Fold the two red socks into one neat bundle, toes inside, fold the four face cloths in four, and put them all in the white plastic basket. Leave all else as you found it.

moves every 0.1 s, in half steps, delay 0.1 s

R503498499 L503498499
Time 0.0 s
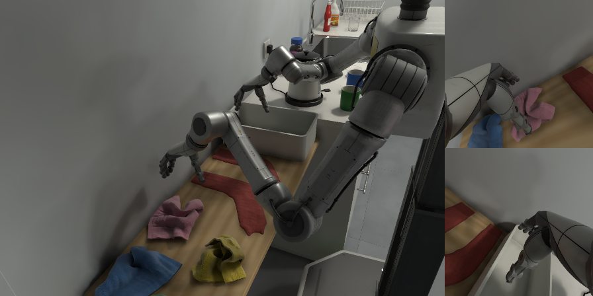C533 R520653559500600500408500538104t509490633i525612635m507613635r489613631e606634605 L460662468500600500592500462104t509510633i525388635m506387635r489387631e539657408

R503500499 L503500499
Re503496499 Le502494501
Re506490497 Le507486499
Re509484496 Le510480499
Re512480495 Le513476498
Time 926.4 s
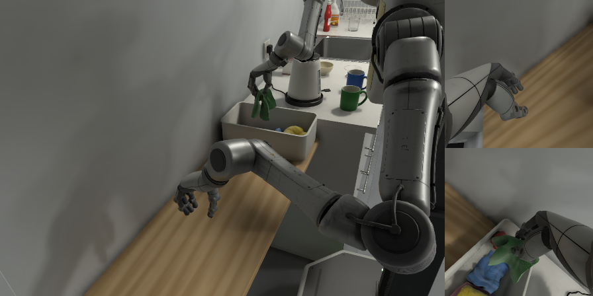C533 R530646575500600500405500532008t517541633i525565635m507566635r488562632e599544624 L477653417500600500586500450040t514477634i525422636m507421635r489421631e565608346

R507540516502510501500t502517494
R508538511500508500500t502517493
R505530507t502518493r500498499
R505518503500504500500t502518493e490512497
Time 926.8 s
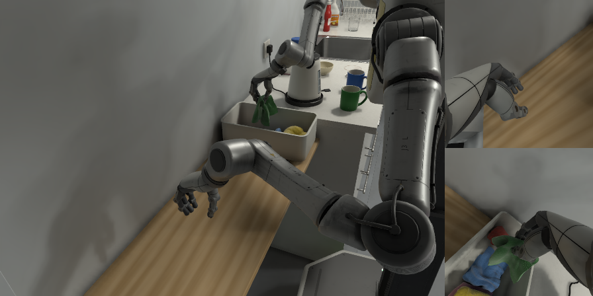C533 R531655579501600501408500539008t517541634i525564635m507566635r488562632e599552624 L477653417500600500586500450040t514477634i525422636m507421635r489421631e565608346

R504508502t501517494
Rt501517494
Rt501517493
Rt502518493
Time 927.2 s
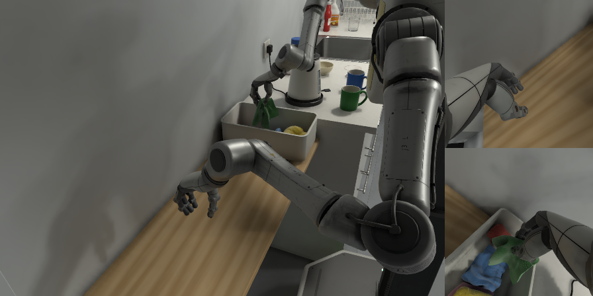C533 R531657579501600501408500540008t517541634i525565635m507566635r488562631e598552624 L477653417500600500586500450040t514477634i525422636m507421635r489421631e565608346

Rt502517493
Rt502517493
Rt501517493
Rt502517494
Rt502517494
Rt502517494
R500498500501500503500t502517493
R495498502500500504500t502517493
R489498503501500507500t502517493
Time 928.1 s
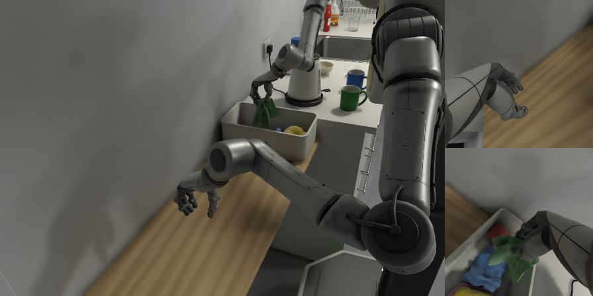C533 R531657579500600501408499540008t517541633i525565635m507565635r488562631e598553624 L477653417500600500586500450040t514477634i525422636m507421635r489421631e565608346

R484500505504500509500t501517494
R481502506505502512500t501517494
R476502507506502515500t501517494
R473502508505502516500t501517493
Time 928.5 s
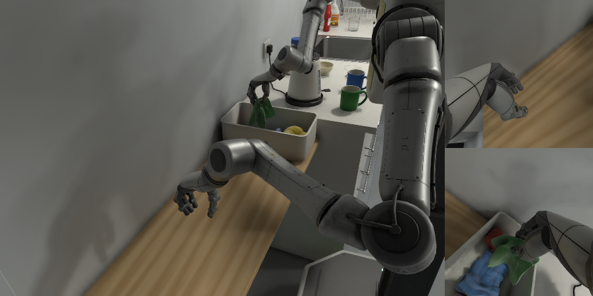C533 R526657580493600503409492540008t517541633i525565635m507566635r488562631e598556624 L477653417500600500586500450040t514477634i525422636m507421635r489421631e565608346

R473502508505502516500t501517493e489522494
R476504507506500515500t501517494e486520492
R476504507507502516500t501517494e488522493
R473506508506502517500t501517494e489530492
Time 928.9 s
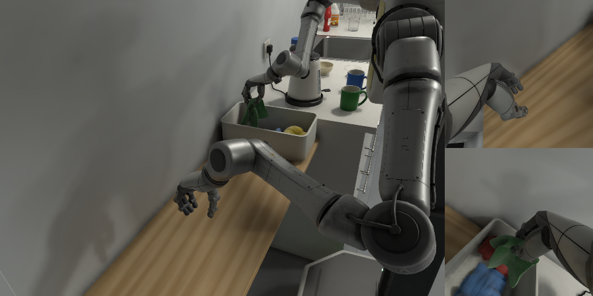C533 R520658582483598508410481540008t517541633i525565635m507566635r488562631e596561623 L477653417500600500586500450040t514477634i525422636m507421635r489421631e565608346

R471508507506502517500t501517494
R472510510507502516500t501516494
R472512510507502516500t501516494
R475516509506502517500t501516494
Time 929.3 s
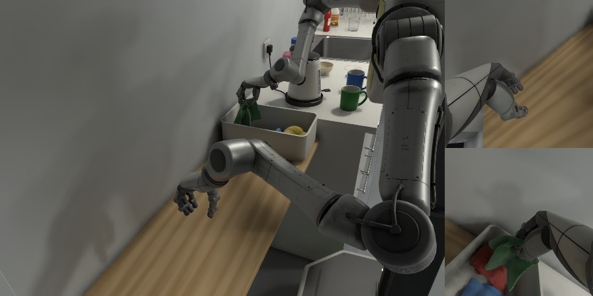C533 R513660584472595513414469540008t517542633i525565635m507566635r488562631e594567621 L477653417500600500586500450040t514477634i525422636m507421635r489421631e565608346

R477516508506500517500t501516494
R483518506507500516500t501516494e487536486
R489520503507500516500t501516494e487534486
R495524502507500513500t501516494
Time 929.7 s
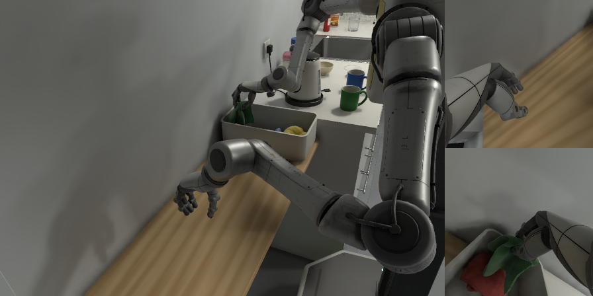C533 R508664586461591518418458539008t517542633i525565635m507566635r488562631e592574619 L477653417500600500586500450040t514477634i525422636m507421635r489421631e565608346

R499526502506500510500t501516494
R502524501502500508500t501516494
R502518501502500508500t501516494
R503512499t501516494
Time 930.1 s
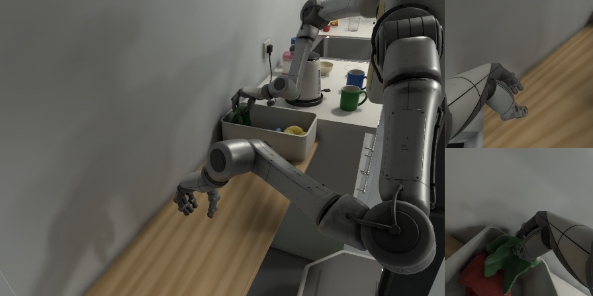C533 R507668586456587521421451537007t517542633i525565635m507566635r488562631e592579617 L477653417500600500586500450040t514477634i525422636m507421635r489421631e565608346

Rt501516494
Rt501516494
Rt501516494
Rt501516494
Rt501516494
R504496502500500500500t501516494
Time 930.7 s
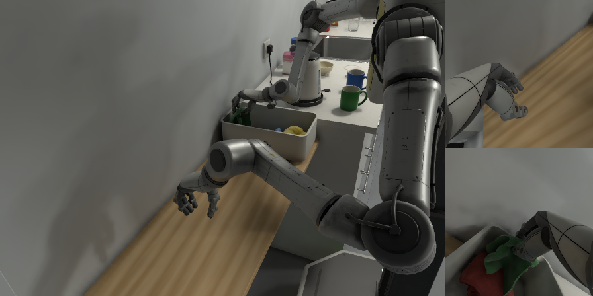C533 R507670586454586521422450537007t517542633i525565635m507566635r488562631e592581616 L477653417500600500586500450040t514477634i525422636m507421635r489421631e565608346

R504488500497500496500t501516494
R505478498496500491500t501516494e496472507
R505470498495498488500t501516494e496456511
R510466499493498484500t501516494
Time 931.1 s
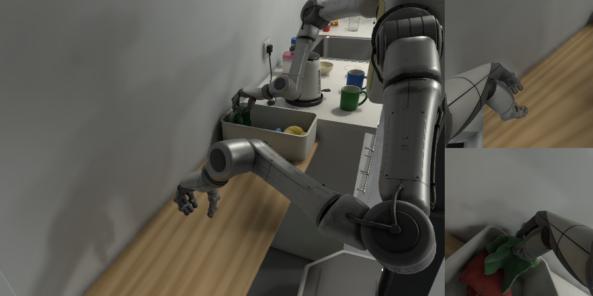C533 R507667586459589519419455537007t517542633i525565635m507566635r488562631e591576618 L477653417500600500586500450040t514477634i525422636m507421635r489421631e565608346

R513468498492500482500t501516494
R516472495491498479500t501516494
R519478494491498479500t501516494
R523482495491498479500t501516494
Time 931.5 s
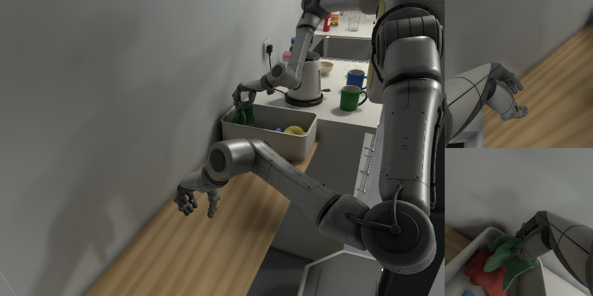C533 R511661585472595512413469539008t517542633i525565635m507566635r488562631e593567621 L477653417500600500586500450040t514477634i525422636m507421635r489421631e565608346

R526486494491500479500t501517494
R529488493490500476500t501517493i499489497e497454505
R528488490490498476500t501517493e493456501
R531490490490498476500t502517493e496460500
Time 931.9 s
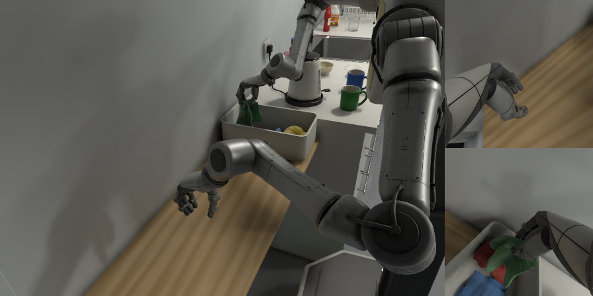C533 R516660583486599506410484540007t517541634i525564635m507565635r488561631e593561622 L477653417500600500586500450040t514477634i525422636m507421635r489421631e565609346

R533490491491500479500t502518493r500498500e496462500 Le496500503
R534496491492500477500t502518493m499495499
R533496491490498476500t502518493
R530494491490498476500t502518493
